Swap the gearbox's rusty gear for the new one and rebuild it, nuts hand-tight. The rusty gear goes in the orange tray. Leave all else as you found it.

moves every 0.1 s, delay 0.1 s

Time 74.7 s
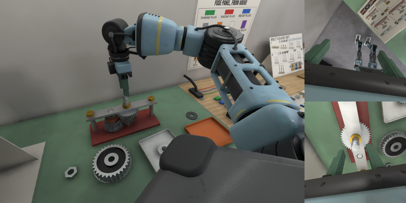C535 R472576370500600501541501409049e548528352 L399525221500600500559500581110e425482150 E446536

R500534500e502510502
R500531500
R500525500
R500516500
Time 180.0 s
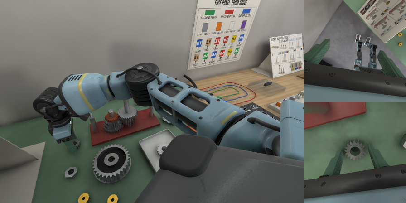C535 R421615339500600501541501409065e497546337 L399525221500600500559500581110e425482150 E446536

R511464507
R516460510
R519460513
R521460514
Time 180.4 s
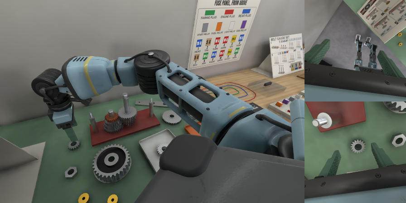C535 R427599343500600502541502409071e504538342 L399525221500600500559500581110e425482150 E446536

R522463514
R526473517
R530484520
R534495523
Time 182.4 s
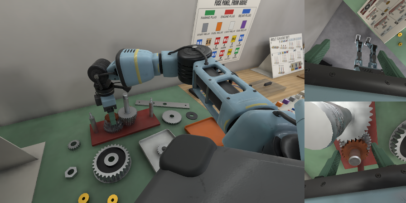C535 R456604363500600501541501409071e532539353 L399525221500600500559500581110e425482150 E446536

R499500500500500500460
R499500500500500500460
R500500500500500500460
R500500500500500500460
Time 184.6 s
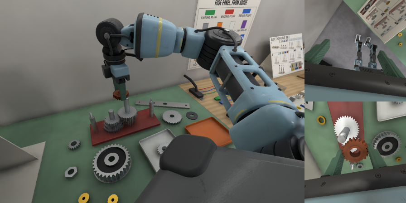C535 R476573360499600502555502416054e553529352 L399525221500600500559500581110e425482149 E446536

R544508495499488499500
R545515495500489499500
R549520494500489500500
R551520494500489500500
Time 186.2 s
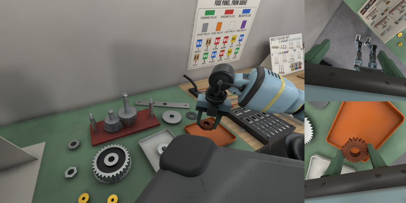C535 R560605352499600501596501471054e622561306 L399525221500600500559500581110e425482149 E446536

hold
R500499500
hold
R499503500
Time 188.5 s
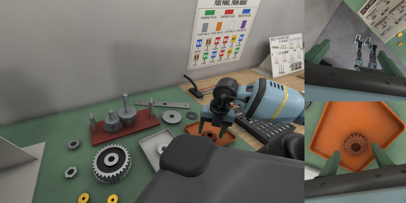C535 R559613350500600501594501467072e622561306 L399525221500600500559500581110e425482150 E446536

R460494487500519500500
R458496486500520500500e481495534
R458496486499520501500e477495535
R459496486499520501500e475492535
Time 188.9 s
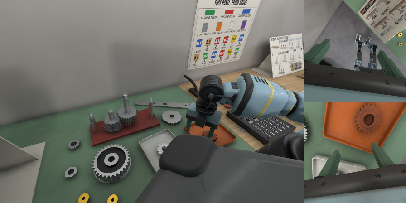C535 R540610344500600501579501439072e614558320 L399525221500600500559500581110e425482150 E446536

R460497486500520501500e471488535
R459497486500520501500e468486535
R459497485500521500500
R459496486500521500500
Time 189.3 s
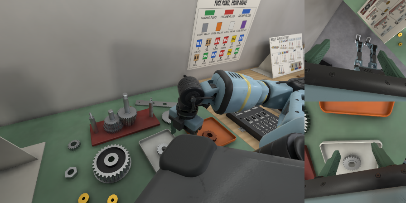C535 R524608338500600501560501420072e599552336 L399525221500600500559500581110e425482150 E446536

R463497487500519501500
R477498492500512501500
hold
R500500500
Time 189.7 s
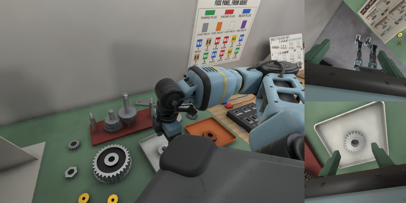C535 R512607333500600501541501409072e588547344 L399525221500600500559500581110e425482150 E446536

hold
R500502500
R502514501
R504527502
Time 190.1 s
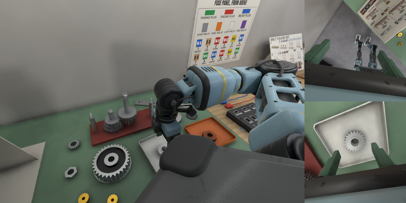C535 R512610333500600501541501409072e589547344 L399525221500600500559500581110e425482150 E446536

R503528501
R501522500
R500512500
R500504500
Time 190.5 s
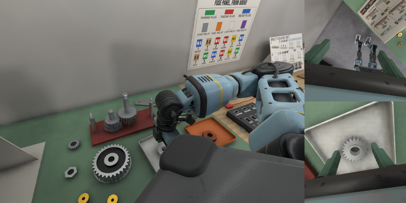C535 R513619334500600501541501409072e588548344 L399525221500600500559500581110e425482149 E446536

hold
R500500500499500500460
R500500500499500500460
R500500500500500500460
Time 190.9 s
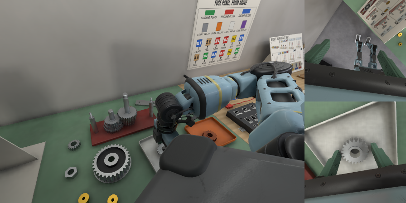C535 R513620334500600500541501409055e588548344 L399525221500600500559500581110e425482150 E446536

R500500500501500500490
R500500500500500500490
R500500500500500500490
hold
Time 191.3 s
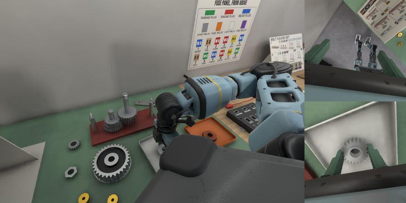C535 R513620334500600501541501409053e588548344 L399525221500600500559500581110e425482150 E446536

hold
hold
hold
R500494500
R498486501
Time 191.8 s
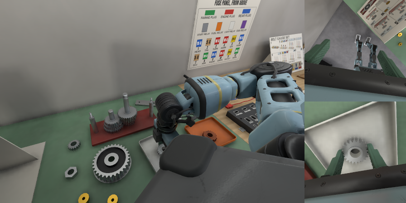C535 R513618334500600501541501409053e588548344 L399525221500600500559500581110e425482149 E446536

R490475505
R480466510500499500500
R472464515
R467466517e470482513
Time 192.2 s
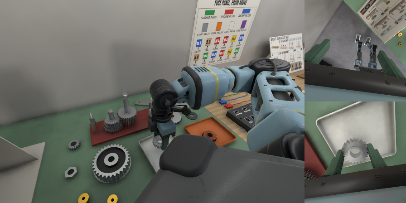C535 R503604338500600501542501409053e582545347 L399525221500600500559500581110e425482150 E446536

R466467518500499500500e467479512
R466467518e468480508
R467468518e468480506
R466467518
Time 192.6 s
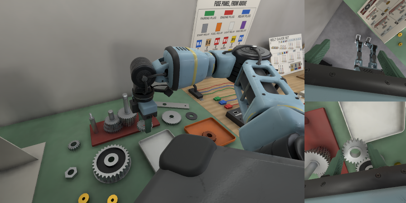C535 R488589346500600501542501409053e568535351 L399525221500600500559500581110e425482149 E446536

R466466518500499500500
R466467517
R467472517501499500500
R468480517
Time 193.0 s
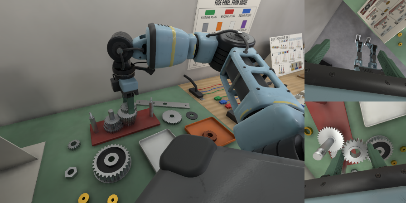C535 R473576353500600501544501410053e553528352 L399525221500600500559500581110e425482150 E446536

R467503518501499501500
R467526519e466503500
R468536518500499500500
R471534516
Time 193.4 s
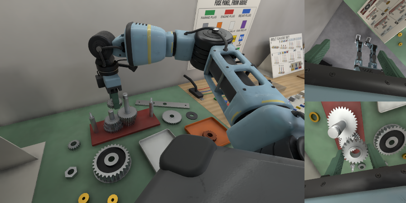C535 R459587361500600500545500411053e538529352 L399525221500600500559500581110e425482149 E446536

R483522509
R495507503
hold
hold
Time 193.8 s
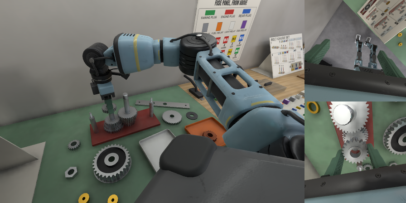C535 R456590363500600501545501411053e533531352 L399525221500600500559500581110e425482150 E446536

R500500500
R500501500
R501502500
R501503501
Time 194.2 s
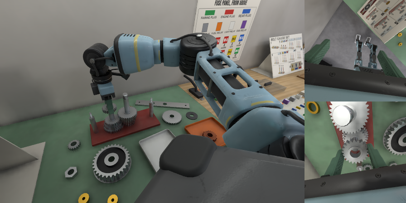C535 R456591363500600501545501411053e533532352 L399525221500600500559500581110e425482149 E446536

R501504500
R500505500
R500505500
R500505500
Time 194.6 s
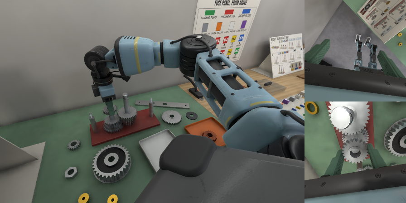C535 R456594363500600501545501411053e533533352 L399525221500600500559500581110e425482149 E446536

R500505500
R500505500
R500505500
R500505499
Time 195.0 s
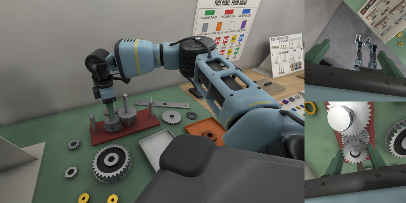C535 R456596363500600501545501411053e533534352 L399525221500600500559500581110e425482149 E446536

R500505500
R500505500
R500505500
R500505500
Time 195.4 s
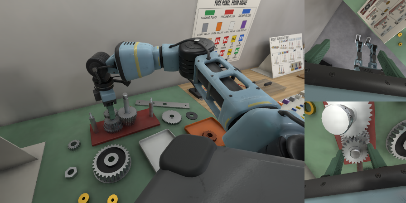C535 R456599363500600501545501411053e533535352 L399525221500600500559500581110e425482150 E446536

R500505500
R500505500
R500505500
R500505500
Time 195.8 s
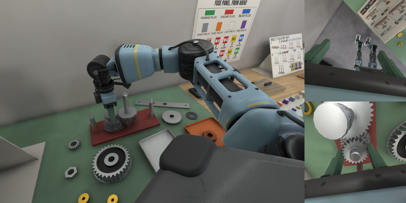C535 R456601363500600501545501411053e533536352 L399525221500600500559500581110e425482150 E446536

R500505500
R500505500
R500505500
R500504499
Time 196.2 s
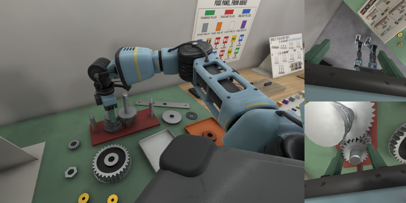C535 R456604363500600501545501411053e532537352 L399525221500600500559500581110e425482150 E446536

hold
hold
R500499500
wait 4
R500500500500500500516
hold
